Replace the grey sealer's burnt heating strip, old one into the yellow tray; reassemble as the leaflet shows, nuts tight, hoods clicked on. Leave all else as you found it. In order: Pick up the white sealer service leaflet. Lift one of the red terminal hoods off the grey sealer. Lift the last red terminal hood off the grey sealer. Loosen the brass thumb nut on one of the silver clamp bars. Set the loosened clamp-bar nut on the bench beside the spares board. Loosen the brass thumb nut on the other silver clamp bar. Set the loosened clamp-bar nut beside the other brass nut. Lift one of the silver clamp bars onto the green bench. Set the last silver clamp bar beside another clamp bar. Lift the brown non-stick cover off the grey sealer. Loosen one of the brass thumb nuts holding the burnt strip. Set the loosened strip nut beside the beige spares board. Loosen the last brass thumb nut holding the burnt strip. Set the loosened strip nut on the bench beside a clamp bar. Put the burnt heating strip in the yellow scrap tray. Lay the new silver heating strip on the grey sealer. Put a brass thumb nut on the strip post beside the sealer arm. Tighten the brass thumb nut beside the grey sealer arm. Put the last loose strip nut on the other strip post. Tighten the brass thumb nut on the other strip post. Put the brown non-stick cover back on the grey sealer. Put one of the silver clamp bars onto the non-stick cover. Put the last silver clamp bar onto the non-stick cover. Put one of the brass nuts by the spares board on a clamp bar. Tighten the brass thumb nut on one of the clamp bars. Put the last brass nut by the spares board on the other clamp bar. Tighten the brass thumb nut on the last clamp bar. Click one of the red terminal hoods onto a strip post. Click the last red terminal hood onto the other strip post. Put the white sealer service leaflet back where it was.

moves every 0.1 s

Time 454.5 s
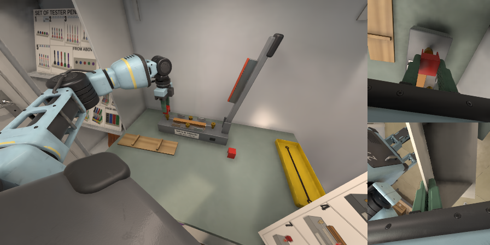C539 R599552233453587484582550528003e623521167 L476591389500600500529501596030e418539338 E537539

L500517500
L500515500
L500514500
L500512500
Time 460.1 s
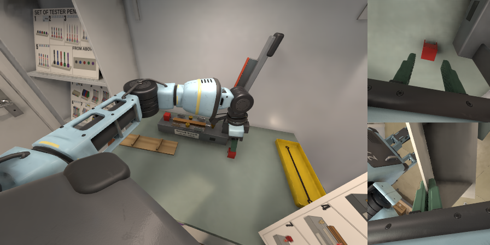C539 R599551233453587484582550528003e623520167 L552603340513599496529500596048e468544338 E537539

L502510500
L504519499
L503523499
L502520501
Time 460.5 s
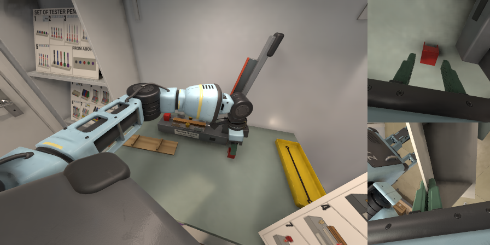C539 R599551233453587484582550528003e622520167 L553610339513599496529500596048e470547337 E537539

L500518500
L500514500
L500508500
hold
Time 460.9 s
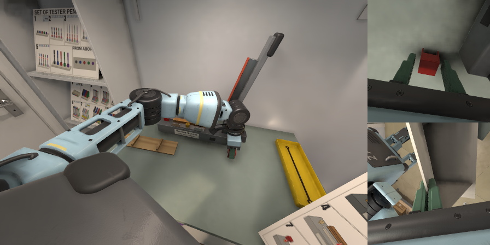C539 R599551233453587484582550528003e623520167 L554616339513599496529500596048e470551337 E537539

hold
L499500500500500500460
L499500500500500500460
L500500500500500500462
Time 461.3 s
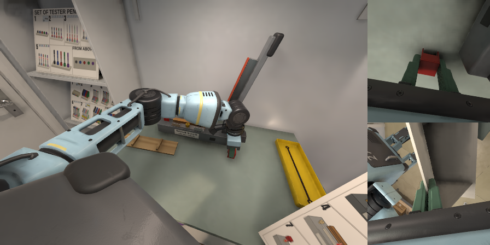C539 R599551233453587484582550528003e623520167 L553616339513599496529500596030e470551337 E537539

hold
hold
hold
L497492499
L492485498
